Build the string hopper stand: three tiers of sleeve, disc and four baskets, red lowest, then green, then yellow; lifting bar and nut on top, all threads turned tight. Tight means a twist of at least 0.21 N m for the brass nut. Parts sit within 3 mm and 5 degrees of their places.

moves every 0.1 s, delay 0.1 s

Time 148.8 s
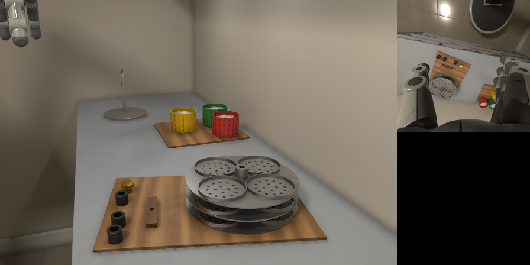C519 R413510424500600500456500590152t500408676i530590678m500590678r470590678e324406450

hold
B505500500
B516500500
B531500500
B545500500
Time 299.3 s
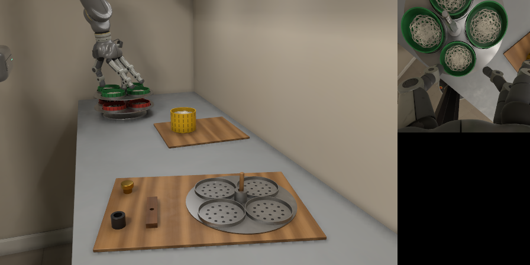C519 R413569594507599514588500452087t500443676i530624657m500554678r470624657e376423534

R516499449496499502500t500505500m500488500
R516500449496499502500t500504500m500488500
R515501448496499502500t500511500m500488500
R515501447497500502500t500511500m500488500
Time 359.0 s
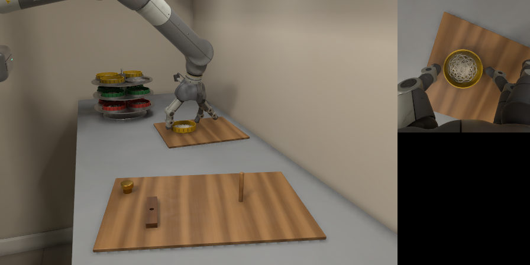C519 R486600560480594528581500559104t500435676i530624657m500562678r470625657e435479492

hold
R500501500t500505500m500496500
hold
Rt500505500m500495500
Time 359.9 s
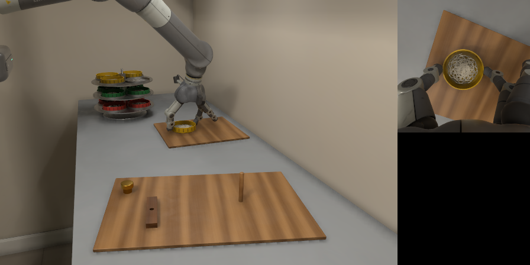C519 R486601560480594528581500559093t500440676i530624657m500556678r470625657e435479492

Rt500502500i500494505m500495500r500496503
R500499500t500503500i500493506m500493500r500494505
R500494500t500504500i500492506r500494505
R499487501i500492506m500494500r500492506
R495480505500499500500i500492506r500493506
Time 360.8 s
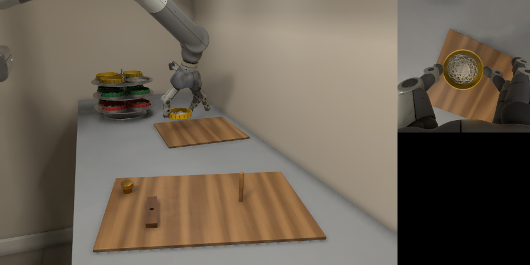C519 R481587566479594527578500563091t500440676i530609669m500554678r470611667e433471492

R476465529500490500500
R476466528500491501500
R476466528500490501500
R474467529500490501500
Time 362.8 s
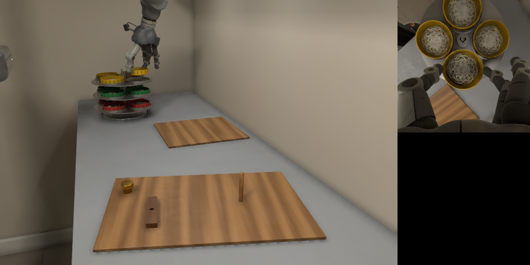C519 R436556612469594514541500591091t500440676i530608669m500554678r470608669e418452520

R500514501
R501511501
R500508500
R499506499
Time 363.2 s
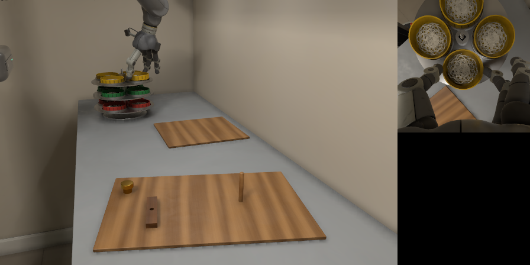C519 R436562612468594514541500591091t500440676i530608669m500554678r470608669e420455521

R500504499
hold
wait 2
R500500500t500502500m500497500
Rt500501500m500499500
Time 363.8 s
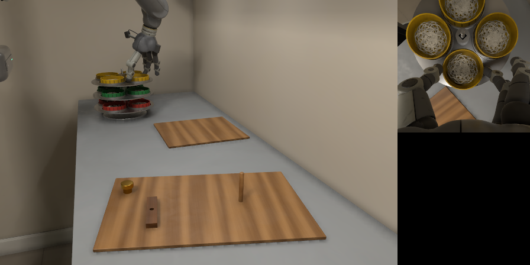C519 R436563612468594514541500591091t500440676i530608669m500555678r470608669e420456522

Rt500498500m500502500
Rt500497500m500503500
Rt500495500m500504500
Rt500495500i500505497m500506500r500505497
R500497500t500498500i500511493r500510493
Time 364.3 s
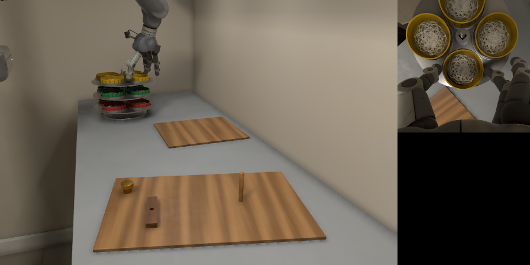C519 R436563612468594514541500591098t500437676i530608669m500558678r470609669e420456522

R500494500i500513491r500512491
R500491500i500510492r500510492
R500489499i500506494r500507494
R500490499i500504496
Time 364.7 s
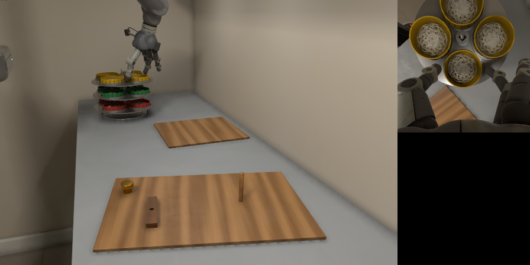C519 R436560612468594514541500591103t500436676i530621660m500562678r470621660e419455521

R499492500i500503497r500502498
R500495501
Rr500501499
R500500500
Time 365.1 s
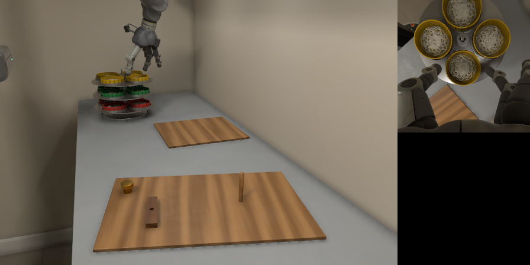C519 R436557612468594514541500591103t500436676i530624657m500562678r470624658e419453521

hold
hold
R502494490500501499500t500508500m500492500
R504490479499503499500t500512500m500488500e499486481
R507492465499505498500m500488500e499482472
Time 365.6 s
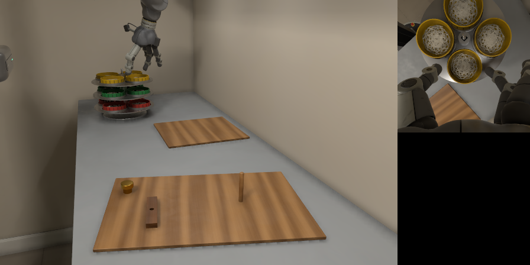C519 R437556610469594514542500591096t500439676i530624657m500558678r470624657e418451519

R509498455499506498500t500507500m500488496
R510503450499507498500t500505500m500488490
R510505449498508498500t500504500m500487485
R511507448498508498500t500510492m500488486
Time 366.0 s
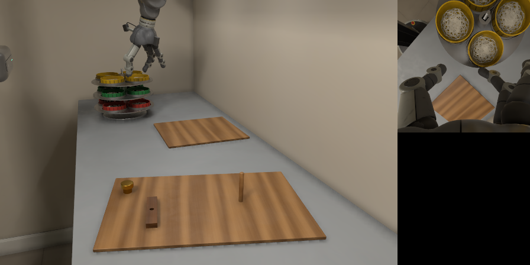C519 R441556590474595516551500586070t500448676i530624657m500541671r470624657e417442505

R510508449498507498500t500512487m500489492
R510509449498507498500t500512484m500497497
R510509450498507498500t500511488m500497499e495490472
R510510450498507498500t500508493m500497499
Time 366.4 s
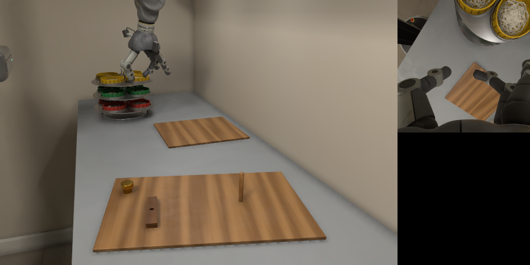C519 R445559567480597516561500579046t500462663i530624657m500531661r470624657e413435492

R510511450498508499500t500506497
R510511450498508499500t500502501m500499499
R510511450497507498500t500494506i500497503m500496499r500497503
R510511450497507498500t500493503i500501500m500499500r500501500
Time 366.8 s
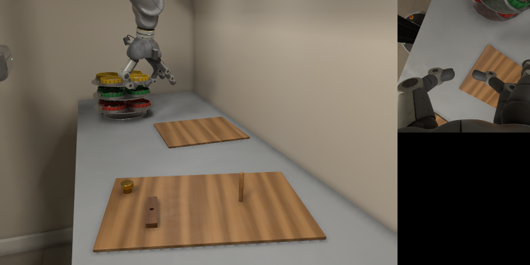C519 R450564544484597516570500571036t500469658i530624657m500528660r470624657e410432480

R510511451498507498500t500503499m500501500
R509512450498507498500m500501501
R509512450498508499500e496501479
R509512450497508499500e497503479
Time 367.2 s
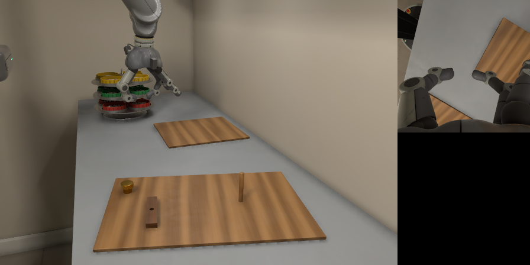C519 R454569522488598515578500563036t500468658i530625657m500528660r470624658e407430472

R510512451497507498500
R510512451497507498500
R509512451498508499500
R509513450498508499500
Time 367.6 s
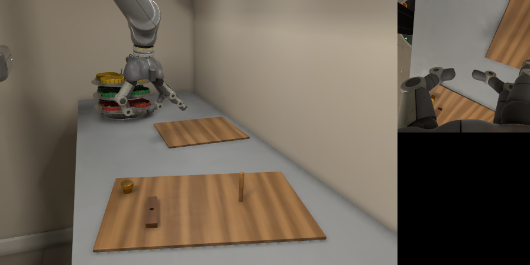C519 R458575500492599512585500553034t500470658i530625657m500528660r470624658e406431463

R510513450497507498500
R510512450497507498500
R509512451497508499500
R509512450497508499500
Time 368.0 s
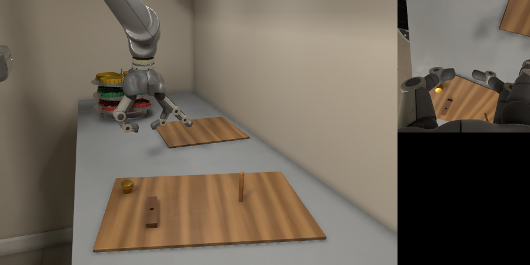C519 R462580478495599510590500543034t500470658i530625657m500528660r470624658e405434455

R509512450497507499500
R509512451497507499500e500513480
R509513451497508498500e500514480
R509513450497508498500
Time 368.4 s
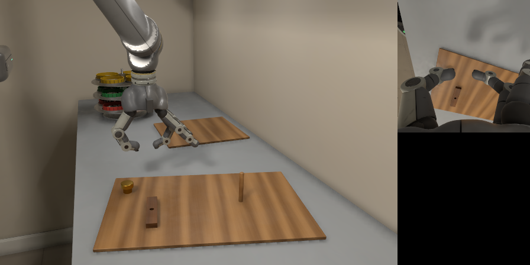C519 R466586455497600507595501532034t500470658i530625657m500528660r470624658e406440446

R510512451497507499500
R510513451497507499500
R509514452497507499500
R509515453497508499500
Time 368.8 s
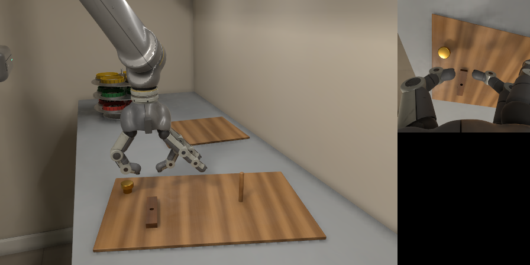C519 R470592433499600503598500521034t500470658i530625657m500528660r470624658e407447439

R509515458497507499500
R507513469498505499500
R506509480499503499500
R503505490499502500500
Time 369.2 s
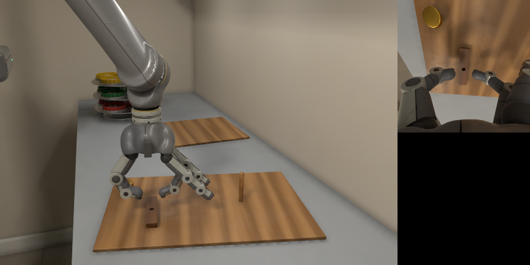C519 R473598416500600501599500512034t500470658i530625657m500528660r470624658e408456433

hold
hold
hold
hold
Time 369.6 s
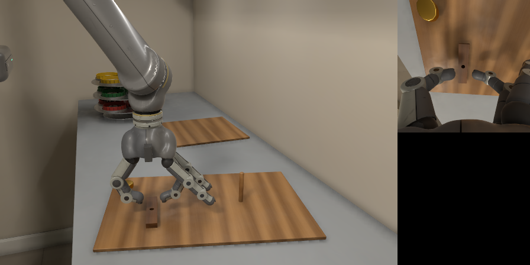C519 R474599415499600500599501511034t500470658i530625657m500528660r470624658e409458432

R500509501500499499500
R500517502
R499518501
R500514500
